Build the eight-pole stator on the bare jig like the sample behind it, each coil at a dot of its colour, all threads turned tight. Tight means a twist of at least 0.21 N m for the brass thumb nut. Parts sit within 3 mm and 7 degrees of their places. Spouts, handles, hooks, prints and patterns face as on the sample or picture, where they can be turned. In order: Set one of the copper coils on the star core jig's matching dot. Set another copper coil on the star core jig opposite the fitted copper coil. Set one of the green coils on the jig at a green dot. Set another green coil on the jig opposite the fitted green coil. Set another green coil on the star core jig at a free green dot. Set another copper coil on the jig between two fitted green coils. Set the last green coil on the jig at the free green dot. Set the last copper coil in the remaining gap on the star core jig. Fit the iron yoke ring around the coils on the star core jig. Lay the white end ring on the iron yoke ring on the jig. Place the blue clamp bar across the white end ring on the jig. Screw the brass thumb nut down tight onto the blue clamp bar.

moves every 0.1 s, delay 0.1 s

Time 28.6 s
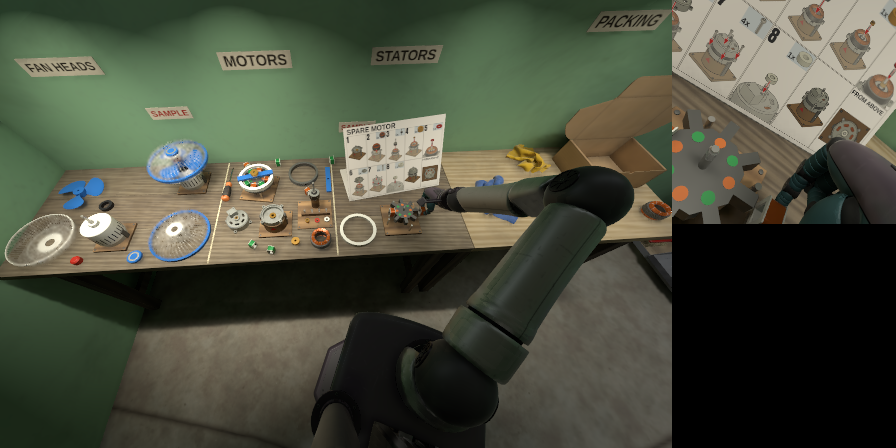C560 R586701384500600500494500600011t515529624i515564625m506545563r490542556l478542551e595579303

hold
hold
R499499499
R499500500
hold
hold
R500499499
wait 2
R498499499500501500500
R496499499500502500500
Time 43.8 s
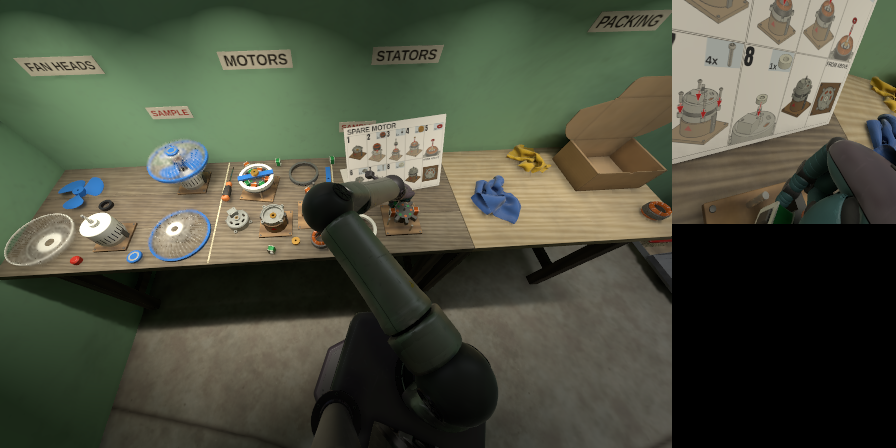C560 R558701392500600500566500575012t516527624i515564626m507545563r490543556l478542551e495599313

hold
hold
hold
Rt498497501
R501493498501499500500
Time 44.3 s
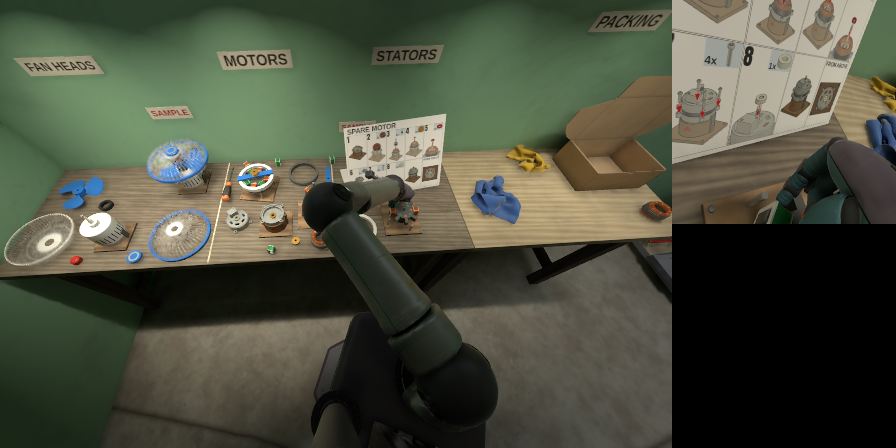C560 R558701392500600500566500575014t517527624i515566626m507545563r490543556l478542551e495599313

R501481498t497496501e496489494
R500466498503497498500t497496500
R499453497506492495500
R499449498509489493500t500501500i500501500m500499504r500499502l500499501
R501456496509489494500t501503500m500498507r500498506l501498505
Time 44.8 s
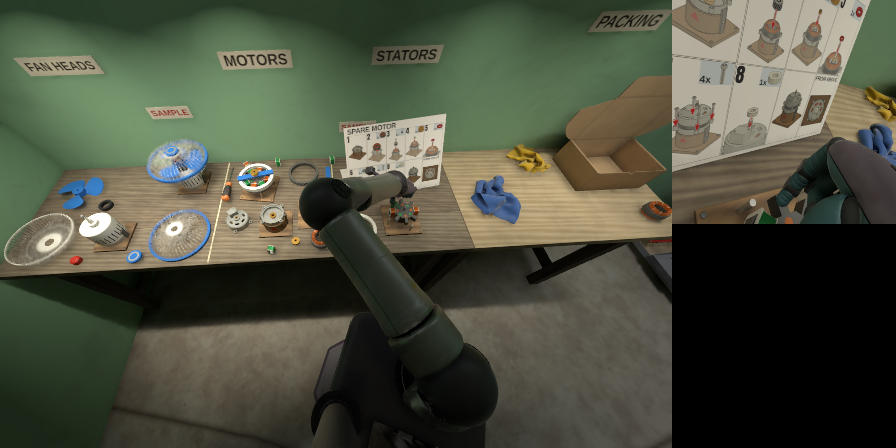C560 R558692392502600503563496577018t514523625i515566626m507545563r490543556l478542551e495591311

R502462496508490494500t501504500r500499505l500499504
R501469497506493496500r500499503l501499503
R499478499504495497500m499500502r500500502l501498503
Rm499500502r500500502l501499503
Rm500500502r500500502l501499502
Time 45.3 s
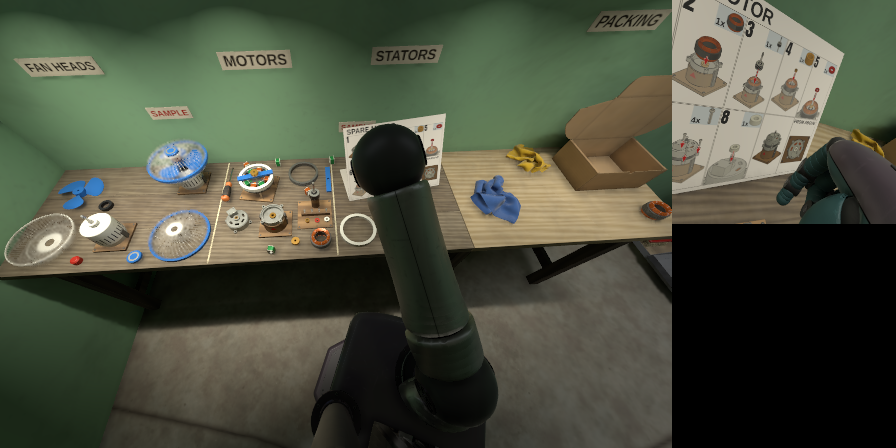C560 R558677391509599514552483584014t515527625i515567626m507543570r490541562l478539556e517563308

R501499499m500500502r500500502l500500502
Rm500500502r500500502
Rm500500502r500500502
Rm500501502l501501501
Rr500499501 B501503502
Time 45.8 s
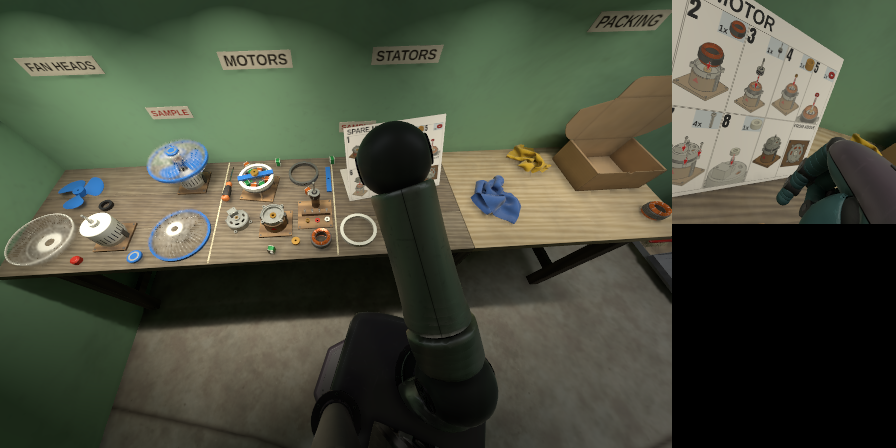C560 R557676391509599514551483584013t515527625i515567626m506543573r490541565l478538559e518562307

B505510508
B510520516
B515531524
B519540531
B522547537
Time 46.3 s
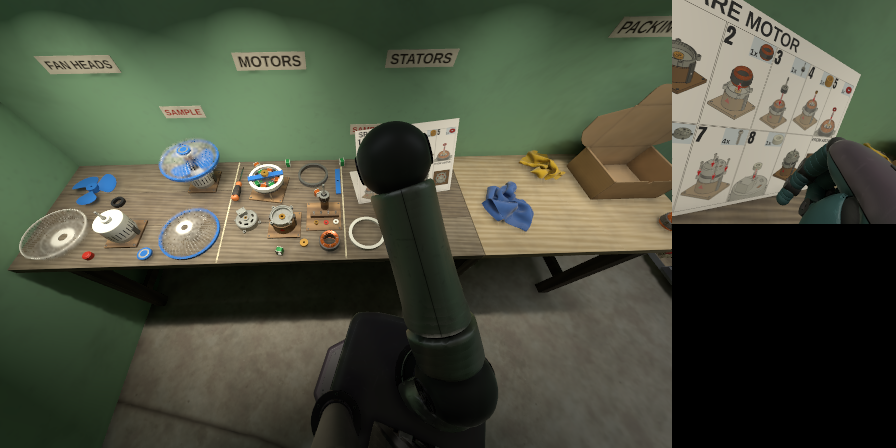C560 R557676392509599515551483584014t515527625i515567626m506543574r490540566l479539560e517563308

B524553542
B525557545
B526559547
B526560547
B526559546
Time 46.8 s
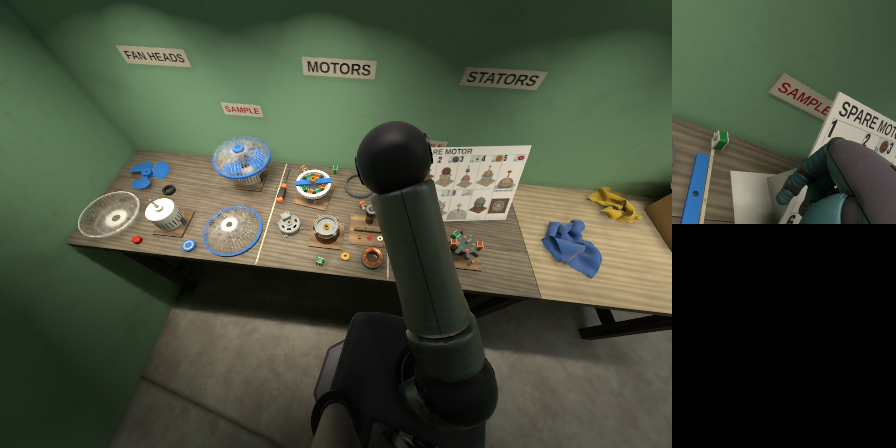C560 R557676391509599514551483584014t515527625i515567626m506543574r490540566l479539560e518562307

B525556544
B523551541
R502499498 B520544535
B517536529
B513528522
